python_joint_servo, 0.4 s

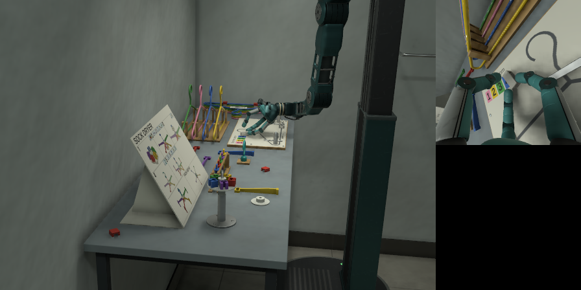R joints 73 4 68 93 -86 73, 390 -236 883, 77 18 -62, -60 -13 -79, 31, tips 0 -24 152, 20 12 152, -21 12 153. Torso joints 783. Base. Camera 278 2037 1528, 10 -95 -30, -99 -11 1
arm.servo_j([1.267, 0.077, 1.195, 1.625, -1.506, 1.274])
arm.gripper.move(0.031)
arm.move_thumb(0.000, -0.024, 0.152)
arm.move_index(0.020, 0.012, 0.152)
arm.move_middle(-0.021, 0.012, 0.153)
torso.move(0.783)
base.move(0.000, 0.000, 0.000)

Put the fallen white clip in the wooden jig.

arm.servo_j([1.231, 0.096, 1.133, 1.639, -1.477, 1.227])
base.move(0.000, 0.000, 0.001)
